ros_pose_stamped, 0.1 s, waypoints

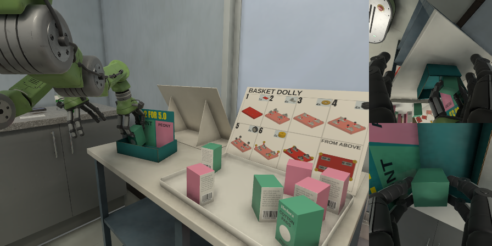R 489 207 87, 28 8 -96, -91 -30 -29, 51, tips 18 -34 147, 18 34 146, -18 34 146, -18 -34 146. L 337 301 115, 33 -17 -93, 82 55 19, 126, tips 19 74 147, 18 -74 146, -18 -74 146, -18 74 147. Base. Camera 51 -587 320, 66 72 -23, 73 -68 -1
right_pose: {position: {x: 0.4889, y: 0.2065, z: 0.0868}, orientation: {x: -0.800, y: 0.581, z: -0.092, w: 0.116}}
right_gripper: {position: 0.0515}
right_thumb: {thumb_x: 0.0184, thumb_y: -0.0336, thumb_z: 0.1466}
right_index: {index_x: 0.0184, index_y: 0.0338, index_z: 0.1464}
right_middle: {middle_x: -0.0184, middle_y: 0.0335, middle_z: 0.1463}
right_ring: {ring_x: -0.0184, ring_y: -0.0340, ring_z: 0.1464}
left_pose: {position: {x: 0.3371, y: 0.3009, z: 0.1147}, orientation: {x: 0.477, y: 0.858, z: 0.005, w: 0.190}}
left_gripper: {position: 0.1261}
left_thumb: {thumb_x: 0.0186, thumb_y: 0.0742, thumb_z: 0.1467}
left_index: {index_x: 0.0184, index_y: -0.0743, index_z: 0.1461}
left_middle: {middle_x: -0.0184, middle_y: -0.0743, middle_z: 0.1464}
left_ring: {ring_x: -0.0184, ring_y: 0.0744, ring_z: 0.1469}
base: {forward: 0.0000, left: 0.0000, turn_left: 0.000}

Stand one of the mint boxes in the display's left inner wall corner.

right_pose: {position: {x: 0.4887, y: 0.2066, z: 0.0859}, orientation: {x: -0.797, y: 0.585, z: -0.087, w: 0.119}}
right_gripper: {position: 0.0381}
right_thumb: {thumb_x: 0.0184, thumb_y: -0.0331, thumb_z: 0.1466}
right_index: {index_x: 0.0184, index_y: 0.0329, index_z: 0.1464}
right_middle: {middle_x: -0.0184, middle_y: 0.0325, middle_z: 0.1463}
right_ring: {ring_x: -0.0184, ring_y: -0.0330, ring_z: 0.1464}
left_pose: {position: {x: 0.3371, y: 0.3013, z: 0.1146}, orientation: {x: 0.477, y: 0.858, z: 0.005, w: 0.190}}
left_gripper: {position: 0.1258}
left_thumb: {thumb_x: 0.0179, thumb_y: 0.0746, thumb_z: 0.1460}
left_index: {index_x: 0.0184, index_y: -0.0748, index_z: 0.1468}
left_middle: {middle_x: -0.0184, middle_y: -0.0744, middle_z: 0.1464}
left_ring: {ring_x: -0.0184, ring_y: 0.0745, ring_z: 0.1468}
base: {forward: -0.0009, left: 0.0005, turn_left: 0.000}
